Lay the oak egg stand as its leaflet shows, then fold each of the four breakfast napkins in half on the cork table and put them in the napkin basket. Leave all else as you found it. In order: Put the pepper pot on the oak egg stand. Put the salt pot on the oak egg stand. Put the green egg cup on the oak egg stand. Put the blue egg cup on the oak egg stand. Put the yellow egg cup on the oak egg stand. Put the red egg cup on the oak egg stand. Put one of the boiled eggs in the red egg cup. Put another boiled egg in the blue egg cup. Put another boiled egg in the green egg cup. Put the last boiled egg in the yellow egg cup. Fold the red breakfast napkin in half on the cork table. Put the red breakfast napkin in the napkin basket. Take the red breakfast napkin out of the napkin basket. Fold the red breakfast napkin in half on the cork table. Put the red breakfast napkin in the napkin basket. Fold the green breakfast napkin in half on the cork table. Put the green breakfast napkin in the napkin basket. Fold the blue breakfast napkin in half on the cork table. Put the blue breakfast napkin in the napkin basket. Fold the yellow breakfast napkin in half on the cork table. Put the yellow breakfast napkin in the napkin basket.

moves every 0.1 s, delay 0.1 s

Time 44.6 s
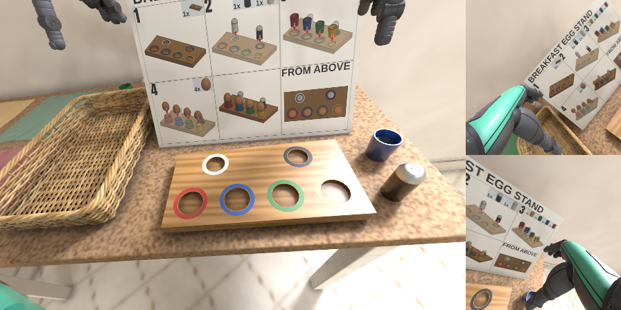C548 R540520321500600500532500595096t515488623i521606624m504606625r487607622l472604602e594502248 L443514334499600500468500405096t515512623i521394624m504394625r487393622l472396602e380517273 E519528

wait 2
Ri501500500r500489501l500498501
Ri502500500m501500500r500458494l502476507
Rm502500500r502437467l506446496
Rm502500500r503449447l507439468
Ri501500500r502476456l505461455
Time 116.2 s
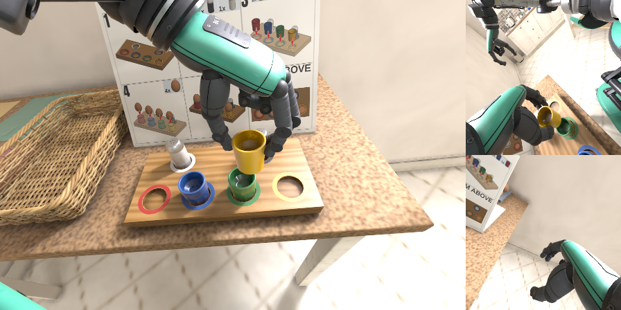C547 R583528300500600500519500598063t515508625i524585626m507585625r490540566l479539560e617518210 L500542293499600500401499516036t515482624i524431625m507431625r490457556l478458551e394518290 E519528

L535512500500508499500e532499520
L522520501
L509527500
L502525500
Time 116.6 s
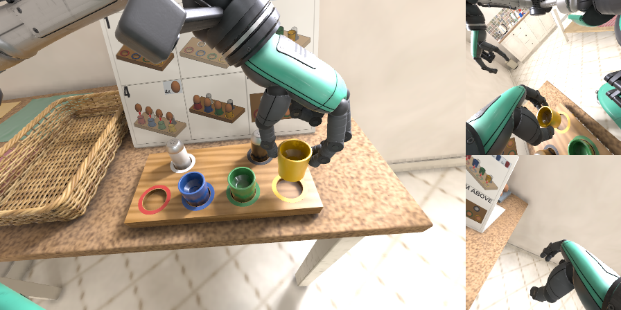C547 R583529300500600500519500598063t515508625i524585626m507585625r490540566l479539560e617518210 L513550292500600499403500525036t515482624i524431625m507431625r490457556l478458551e407517299 E519528

L500518501
L500509500
L500502500501500500500
hold
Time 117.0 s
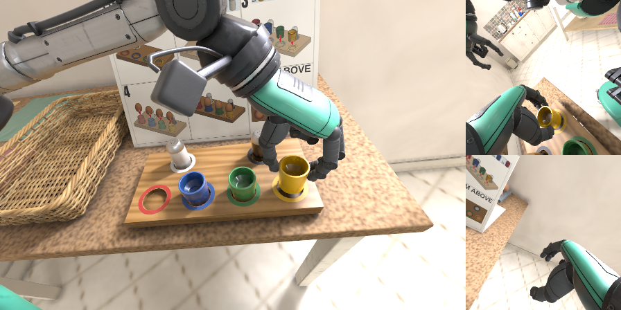C547 R583529300500600500519500598063t515508625i524585626m507585625r490540566l479539560e617518210 L513556292500600500403500525036t515482624i524431625m507431625r490457556l478458551e407520299 E519528

hold
L500501500
L500502500
L500503500
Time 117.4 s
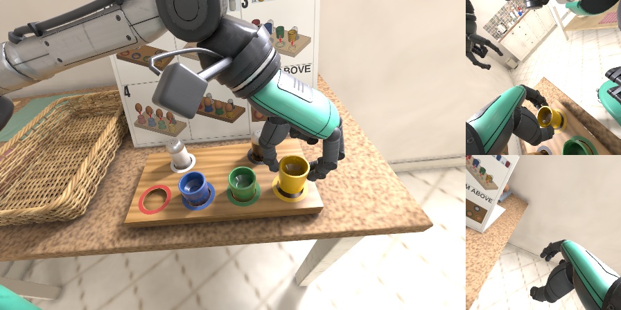C547 R583529300500600500519500598063t515508625i524585626m507585625r490540566l479539560e618518210 L513557293500600500403500525036t515482624i524431625m507431625r490457556l478458551e407520300 E519528

L500503501
L499505501
L499505500
L500505500
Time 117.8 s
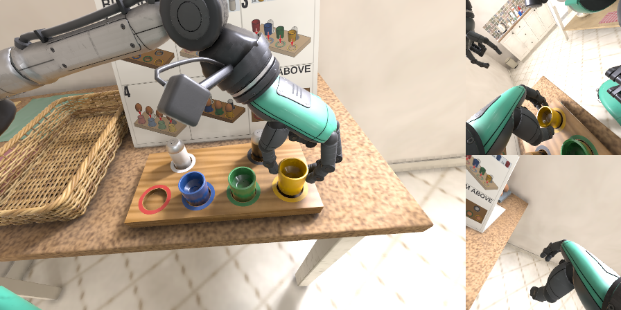C547 R583529300500600500519500598063t515508625i524585626m507585625r490540566l479539560e617518210 L513559293500600500403500525036t515482624i524431625m507431625r490457556l478458551e407521300 E519528

L500504500
L500503500
L500502500
Lt502487498i499506499m499507498
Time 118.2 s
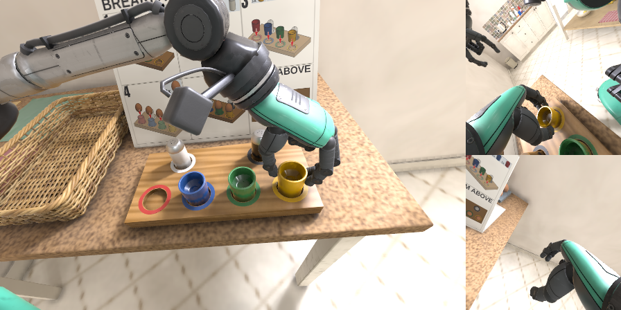C547 R583529300500600500519500598063t515508625i524585626m507585625r490540566l479539560e617518210 L513560293500600500403500525036t515482624i524431625m507431625r490457556l478458551e407522300 E519528

hold
hold
Lt500493499i500503499m500503499
Lt499500500i500501500m501500500
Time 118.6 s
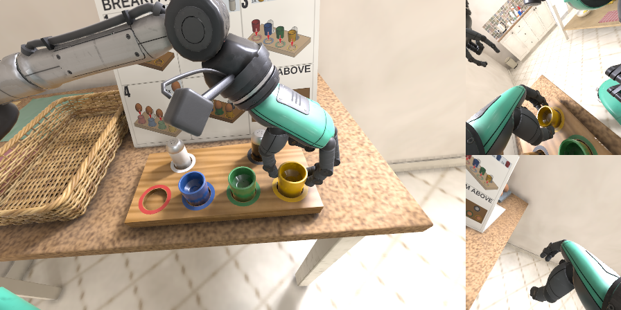C547 R583529300500600500519500598063t515508625i524585626m507585625r490540566l479539560e617518210 L513560293500600500403500525036t516482624i524430625m506432625r490457556l478458551e407522300 E519528

Lt499501500i500499500m501499500
Lt499502500i500498500m500498500
Lt500502500i500498500m500497500
Lt500503500i500497500m500497500
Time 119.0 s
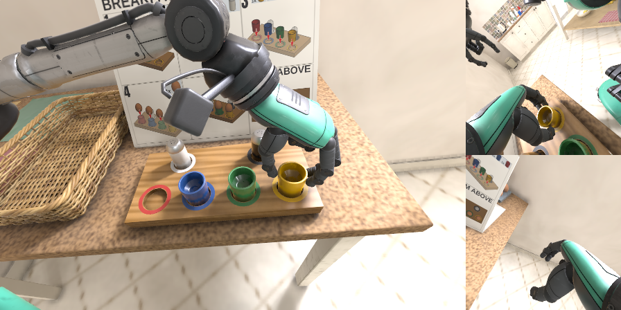C547 R583529300500600500519500598063t515508625i524585626m507585625r490540566l479539560e617518210 L513560293500600500403500525040t515484624i524428625m506429625r490457556l478458551e407522300 E519528

L500499499t500505500i500492500m500491500r500502504l500501502
Lt500502500r500501504l501502505
Lr500502507l500501504
Lt500499500
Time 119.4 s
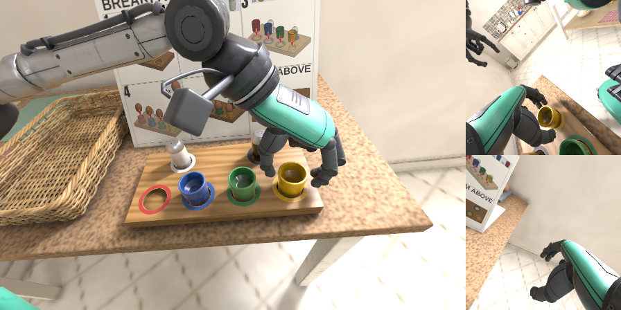C547 R583529300500600500519500598063t515508625i524585626m507585625r490540566l479539560e618518210 L513560293500600500403500525052t515488624i524421626m506421625r490458559l478460554e407522300 E519528

Lm500499500r500500503l500500502
Lr500500502
Lr500500502
Lr500500502l501500502
Lr500500502
hold
Ll500501501
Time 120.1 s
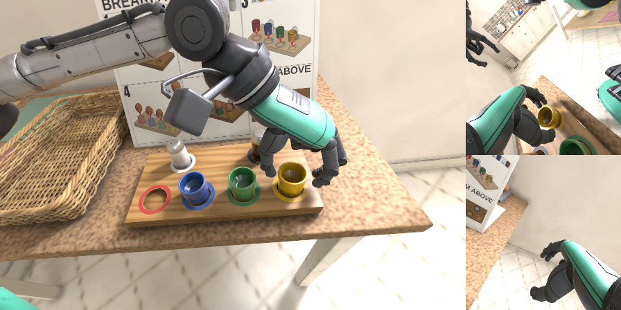C547 R583529300500600500519500598063t515508625i524585626m507585625r490540566l479539560e618518210 L513560293500600500403500525052t515487624i524420625m506420625r490459566l479460558e407522300 E519528

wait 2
L499492500t500505500i500495500m500495500e500494499
L499483500e501491499
L500473500e504490500
L498467500i500498500e503488499
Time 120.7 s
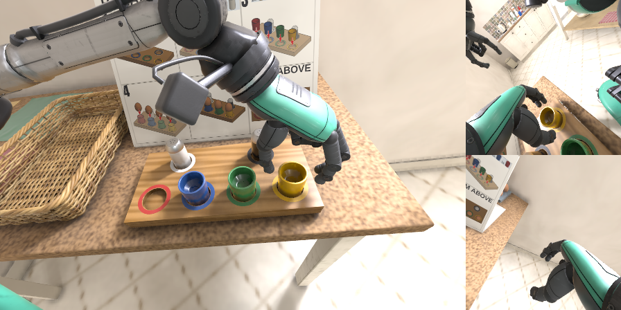C547 R583528300500600500519500598063t515508625i524585626m507585625r490540566l479539560e617518210 L513557293500600500403500525059t515490624i524416626m506416625r490459566l478461559e407520299 E519528

L490466500500499500500e495489495
L480469500499497500500e486492490
L473478501499492500500
L469489501500488500500
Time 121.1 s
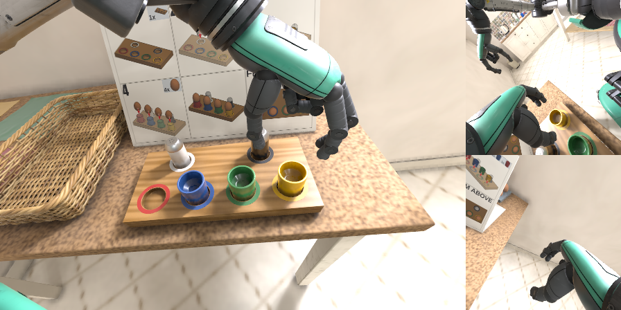C548 R583528299500600500519500598063t515508625i524585626m507585625r490540566l479539560e617518210 L509542293500600500403500523062t515492624i524415626m506415625r490459566l478461559e404515297 E519528

L463495502500486500500
L457496503500485501500
L454496503500485501500
L453496502500486500500
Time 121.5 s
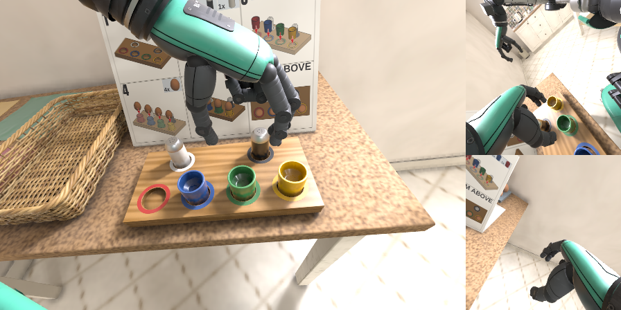C548 R583528299500600500519500598063t515508625i524585626m507585625r490540566l479539560e617518210 L493539294501600500400501503062t515492624i524415626m506415625r490459566l478461559e390518286 E519528

L455496503499486500500
L457495504499485501500
L459494506499485501500
L461494507500485501500
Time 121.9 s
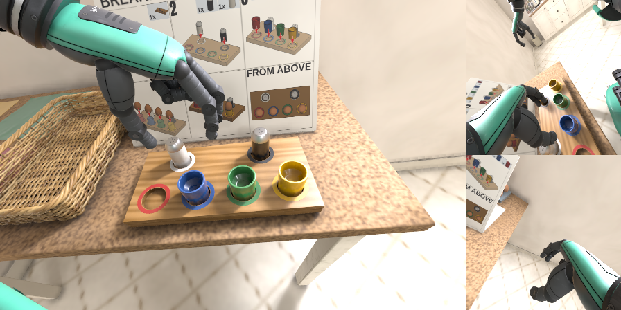C548 R583528299500600500519500598063t515508625i524585626m507585625r490540566l479539560e618518210 L474537296501600500402501480062t515492624i524415626m506415625r490459566l478461559e376524269 E519528

L463493509500486501500
L464493510500486501500
L465492512500485501500
L466491513499485501500
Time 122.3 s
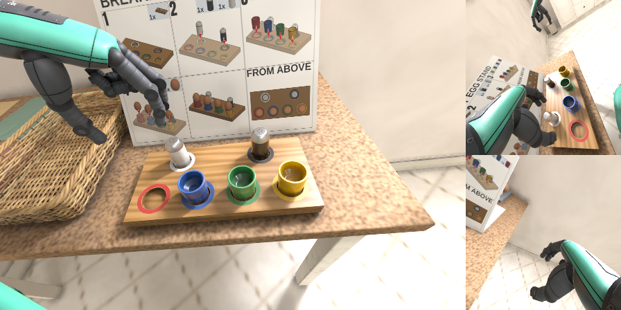C548 R583528299500600500519500598063t515508625i524585626m507585625r490540566l479539560e617518210 L457534300501600500409501459062t515492624i524415626m506415625r490459566l478461559e371529257 E519528

L468491513499485501500e496506489
L469492513500485500500e498507492
L470491514500485500500
L470491513500486501500
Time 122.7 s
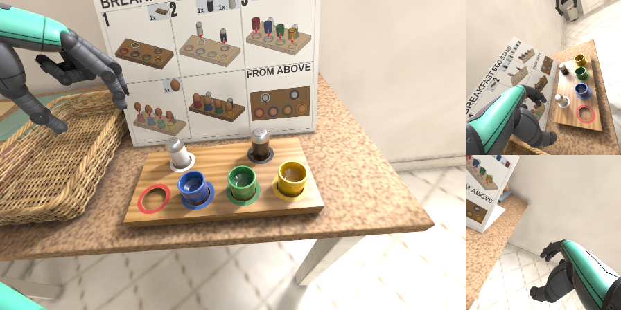C548 R583528299500600500519500598063t515508625i524585626m507585625r490540566l479539560e617518210 L443531306501600500420500439062t515492624i524415626m506415625r490459566l478461559e369532251 E519528

L473493512500487501500
L478494510500489501500
L484495507500492501500
L489496505501494500500
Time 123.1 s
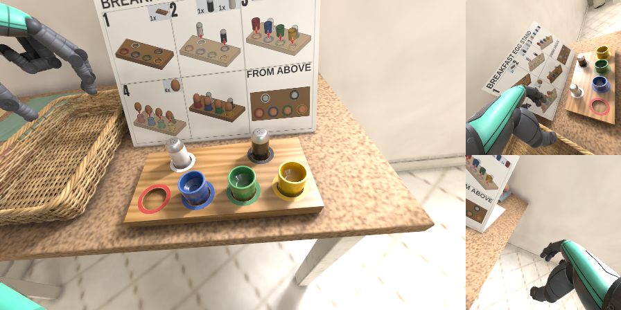C548 R583528300500600500519500598063t515508625i524585626m507585625r490540566l479539560e618518210 L432528311500600499434500425062t515492624i524415626m506415625r490459566l478461559e369533249 E519528

L494498502
L498499500
hold
hold
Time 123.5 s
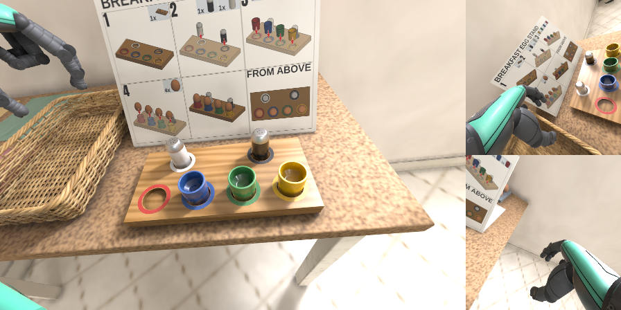C548 R583528299500600500519500598063t515508625i524585626m507585625r490540566l479539560e618518210 L429527313501600500438501422062t515492624i524415626m506415625r490459566l478461559e369533248 E519528

L500500500
R498500500500500502500
R494501502501500505500
R490502503501500509500
R486503503501499513500e502502496
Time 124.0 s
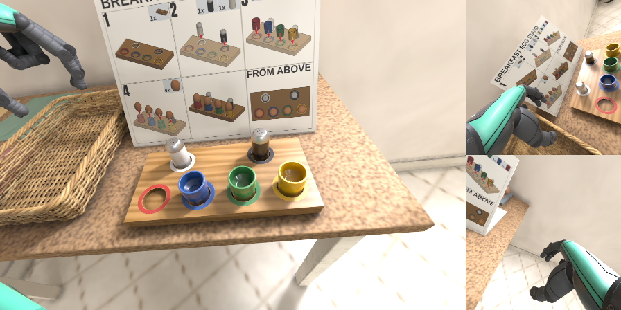C548 R581528300495600501519500598063t515508625i524585626m507585625r490540566l479539560e618518210 L429527313500600500438500422062t515492624i524415626m506415625r490459566l478461559e369533248 E519528

R482503505501499517500e502501495
R479500505502500521500e502501495
R476498506502502525500e502503494
R475494507502503530500e502504494
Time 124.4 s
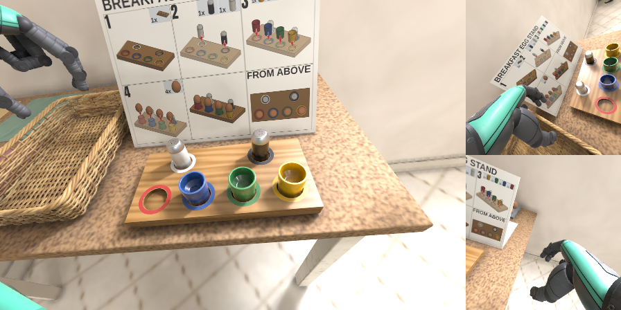C547 R572530303468595503518503598063t515508625i524585626m507585625r490540566l479539560e618520209 L429528313500600500438500422062t515492624i524415626m506415625r490459566l478461559e369533248 E519528

R475488508501504534500e502504493
R477482509500507538500e502505492
R482474511500509542500e502505491
R490468513499511547500e502506489
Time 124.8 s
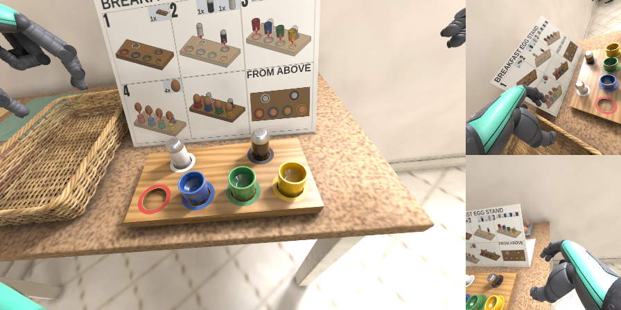C547 R560522307426566508522513597063t515508625i524585626m507585625r490540566l479539560e618521206 L429527313500600500438500422062t515492624i524415626m506415625r490459566l478461559e369533248 E519528

R502463516498514550500e502505488
R517460519496517553500e501506488
R533458521495520556500e501508488
R547456520495521559500e501507487
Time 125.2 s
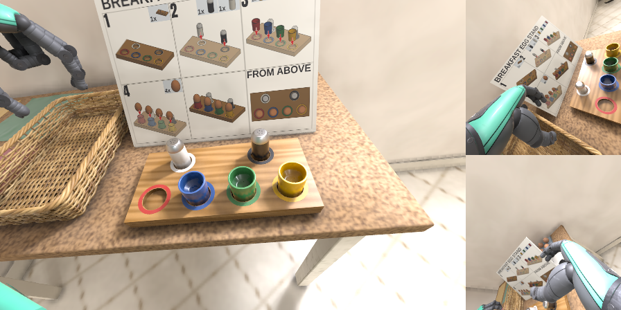C547 R562504315404499527525534590063t515508625i524585626m507585625r490540566l479539560e619524201 L429527313500600500438500422062t515492624i524415626m506415625r490459566l478461559e369533248 E519528

R558451513496520562500e501505486
R561444502498518563500
R558439488500514564500
R552439474503510565500
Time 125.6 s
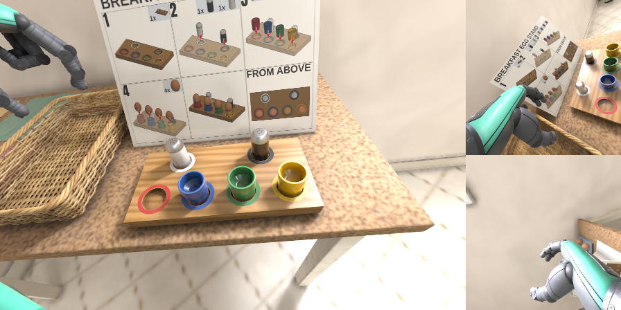C548 R588478319450429550506555583063t515508625i524585626m507585625r490540566l479539560e619525196 L429527313500600500438500422062t515492624i524415626m506415625r490459566l478461559e369533248 E519528

R546446465504506564500
R539460460503502562500
R533476460502499561500
R527491463501499560500
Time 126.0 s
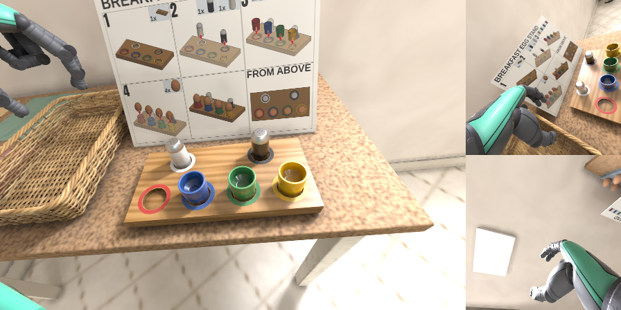C547 R610458304532418548466537586063t515508625i524585626m507585625r490540566l479539560e618526189 L429527313500600500438500422062t515492624i524415626m506415625r490459566l478461559e369533248 E519528

R524502468500499559500
R525507473499499560500
R527507479500499562500
R525506484500500564500
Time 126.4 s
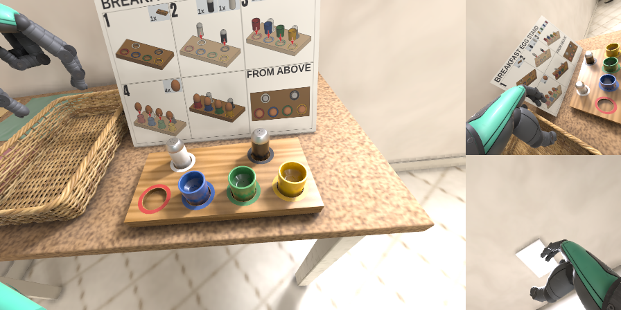C547 R623461291583473549448495585063t515508625i524585626m507585625r490540566l479539560e617525185 L429527313500600500438500422062t515492624i524415626m506415625r490459566l478461559e369533248 E519528

R517504486499500564500
R503503487497499561500e499479520
R491506489494499557500e497476517
R484514491488500551500e496477515
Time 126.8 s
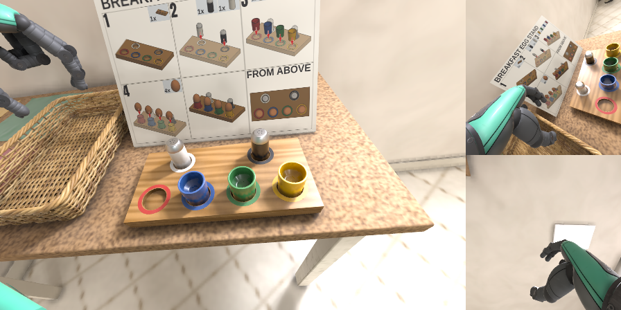C547 R628466285569552550471456585063t515508625i524585626m507585625r490540566l479539560e618519192 L429527313500600500438500422062t515492624i524415626m506415625r490459566l478461559e369533248 E519528

R483525496482502543500e496481514
R486530500479503533500e496483512
R490529500480504525500e496486509
R493524497483505519500e497490506
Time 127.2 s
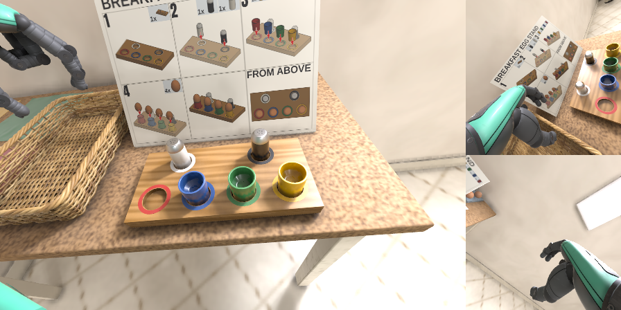C547 R620479283526592529497470595063t515508625i524585626m507585625r490540566l479539560e616510198 L429527313500600500438500422062t515492624i524415626m506415625r490459566l478461559e369533248 E519528

R495519496485506515500e497491506
R496514496487505512500e497492505
R496511496489504509500e497492503
R497507496492504507500e497493500
